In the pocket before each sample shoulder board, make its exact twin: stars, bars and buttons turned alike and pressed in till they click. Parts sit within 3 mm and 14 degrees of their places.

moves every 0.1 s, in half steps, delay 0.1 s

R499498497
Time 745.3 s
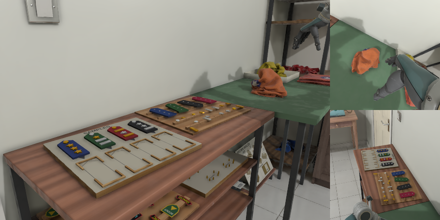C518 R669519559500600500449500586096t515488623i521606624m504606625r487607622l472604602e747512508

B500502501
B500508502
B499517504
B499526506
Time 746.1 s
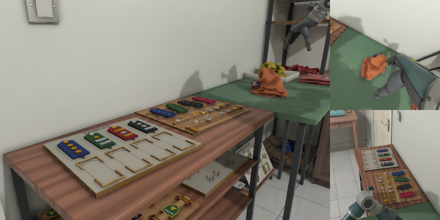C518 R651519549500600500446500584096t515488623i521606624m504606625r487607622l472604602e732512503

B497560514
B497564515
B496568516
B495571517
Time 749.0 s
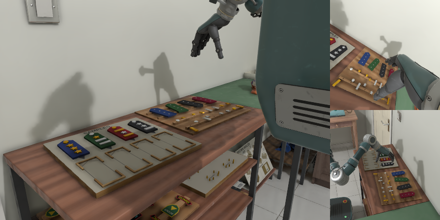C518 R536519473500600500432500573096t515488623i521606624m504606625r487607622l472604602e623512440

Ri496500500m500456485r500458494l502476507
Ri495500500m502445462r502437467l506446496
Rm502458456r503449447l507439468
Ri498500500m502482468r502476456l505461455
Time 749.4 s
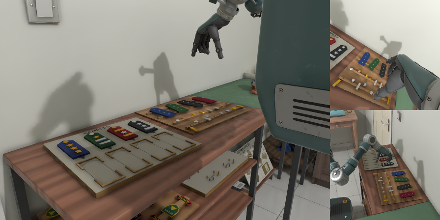C518 R536519472500600500432500573076t515488623i517605624m505553600r488551603l476563606e623512440

Rr501496479l501489465
Rm500499494l500501483
Ri500499500m500500496r500501495
R498500499500502500500t500506501i500494501l501500497
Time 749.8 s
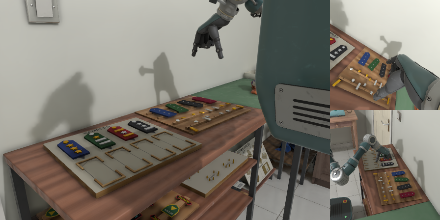C518 R536519472500600500432500573072t515488623i516605624m506544576r490540569l478539561e623512440

R501504503500506500500t500511501i500489501
R502512513500512500500t500512501i500485498
R504518524500520500500t500511499i499486492
R503528533498528499500t500511494i499493495
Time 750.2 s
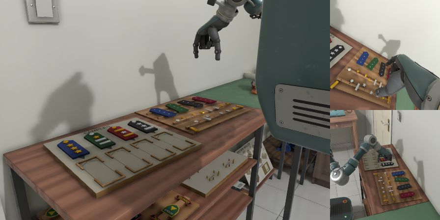C518 R537522476500600500438500579050t515501624i515587622m506544575r490540566l479539560e622513440

R504536540499534497500t500506494i500496493
R506540544499538497500t500504494
R507540546500540500500t500502495i500499498
R507542546500540500500t500505498i500497500m500500499r500500499l500500499
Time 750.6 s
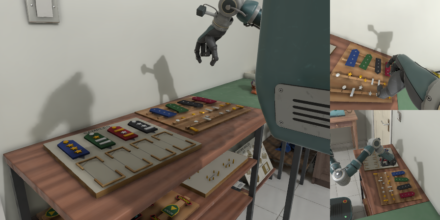C518 R538530485500600498461502592040t516509617i515583616m506544575r490540566l479539560e619516441

R507542546500540500500t499501498i499500500r500499500
R505542545498540499500i500501499r500499500
R507542546498540499500r500500501
R506542548501540498500t500499499i500501500m500500501
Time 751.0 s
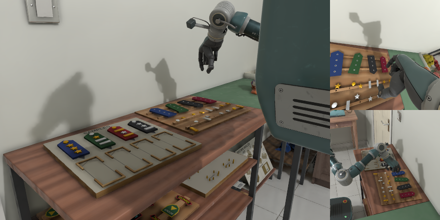C518 R539538494500600497485503599038t515510615i515583616m506544574r490540566l479539559e615518442

R507542546501540498500r500501500
R505540545500540500500
R507540546500540500500
R507542546500540500500e460504508
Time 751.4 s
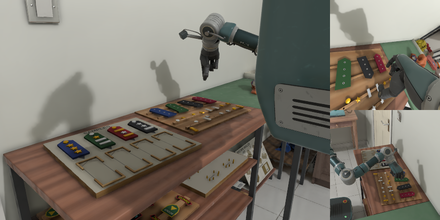C518 R540547505499600496514504599039t515510614i515584616m506544575r490540566l479539559e608522443

R507542546500538500500e460494511
R507542546500538500500e458488512
R507540546500540500500e452490510
R505540545499540502500e444488510
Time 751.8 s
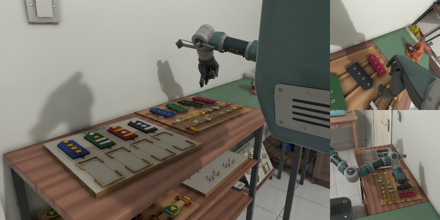C518 R542556515498600495541505591039t515510614i515584616m506544575r490540566l479539559e600521445

R507542546499540502500e435488510
R506538544500536500500e432484507
R505534538500532500500e431480505
R506526529502526501500e440484503
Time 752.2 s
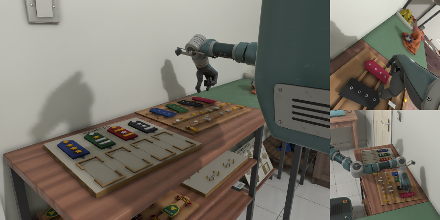C518 R542565525496600494564507576039t515510614i515584616m506544575r490540566l479539559e588519446

R505518519502520501500e449488499
R504512509
R502504501500504500500
hold
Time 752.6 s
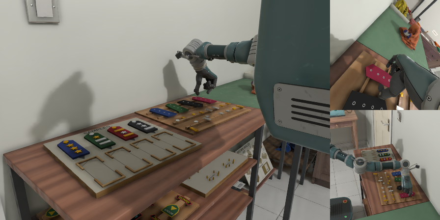C518 R543569529495600495573507568039t515510614i515584616m506544575r490540566l479539559e578516447

hold
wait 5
R501496494
hold
R501496494
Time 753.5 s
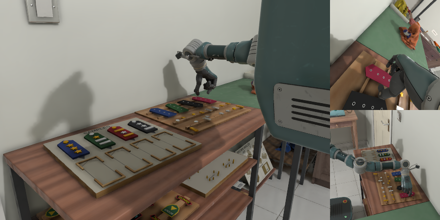C518 R543569529495600495573507568039t515510614i515584616m506544575r490540566l479539559e578516447

hold
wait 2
R499500497
R499500497503500499500
hold
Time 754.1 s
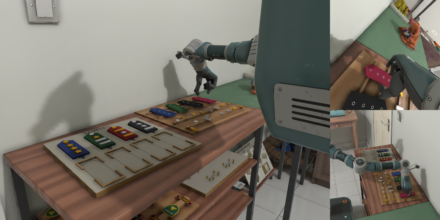C518 R543569529495600495573507568039t515510614i515584616m506544575r490540566l479539559e578516447

R502498497
hold
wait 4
R500500496
R502506497498498499500
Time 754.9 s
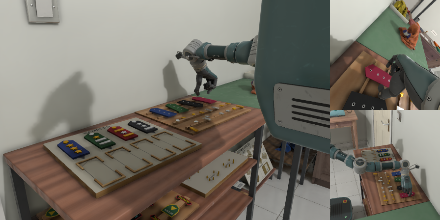C518 R543569529495600496573506568039t515510614i515584616m506544575r490540566l479539559e578516447

R503510495498494499500
R503510495500494500500
R503508495500496500500
R502508497
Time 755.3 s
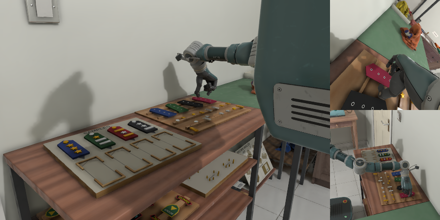C518 R544571529496600495571507570039t515510614i515584616m506544575r490540566l479539559e579517446

R500508496500498500500
R500510496
R500510496
R500508496
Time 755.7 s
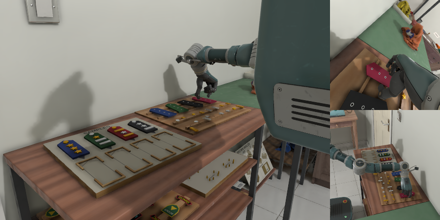C518 R544573529496600495570507571039t515510614i515584616m506544575r490540566l479539559e579518446

R500506496
R500504496
R500504496
R500504496
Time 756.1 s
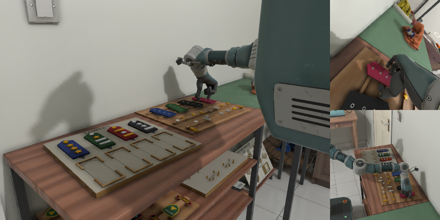C518 R544575529496600495571507571039t515510614i515584616m506544575r490540566l479539559e579518446

hold
R502502497
R502502497
R500502496
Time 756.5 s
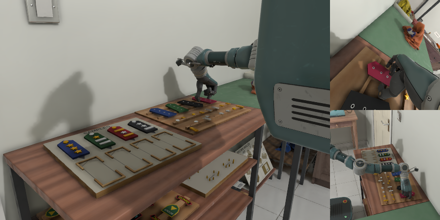C518 R544576529496600495571507571039t515510614i515584616m506544575r490540566l479539559e579519446

R500502496
R500502496
R500498496
hold
hold
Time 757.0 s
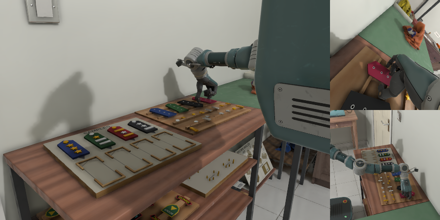C518 R544577529496600495570507571039t515510614i515584616m506544575r490540566l479539559e579519446

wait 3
R498498496505500496500t500502498i500498498
R496498495511500490500t501505493i501495493
R496498495t501505493i501495493
Rt501504495i501496495
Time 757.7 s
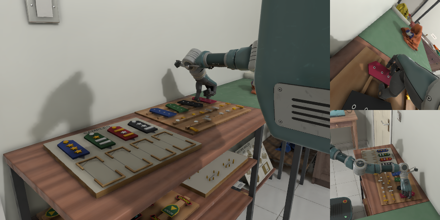C518 R544577529500600499571501571034t515513610i515580611m506544575r490540566l479539559e578520446

Rt501504498i501496498
Rt501505499i501496499
Rt501505499i501495499
Rt500505500i500495500
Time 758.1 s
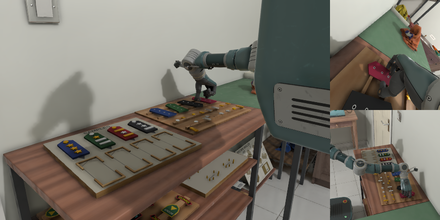C518 R544577529500600499571500571026t516519607i517575608m506544575r490540566l479539559e578520446

Rt500501499i500498499m500500499
Rt500505498i501494498m500500497r500500498l500500499
Rt500509498i501491497r500500497l501500497
R500492496t500510498i501490497m500500497
R500484496m500500497r500500497
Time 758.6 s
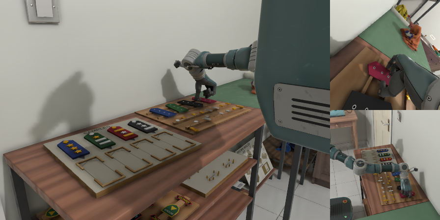C518 R544577529500600499571500571026t516519607i516575608m506544572r490540564l479539557e578520446

R499474494m500500497r500500497l500500498
R497468489m500500497l500500498
R491466473m500500497r500500497l500500498
R482466456m500500497l500501498
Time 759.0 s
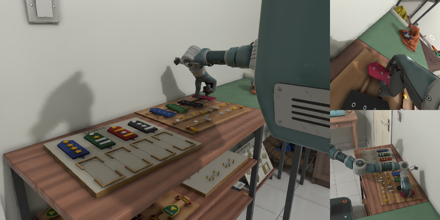C518 R543573529500600499571500571026t516519607i516575608m506544569r490540561l479539555e580518446

R474472435499500502500m500500497r500501497l500501498
R466480414e531496503
R460490400497500501500m501500497r500501498l500501498e525496501
R458494397496500502500e518492502
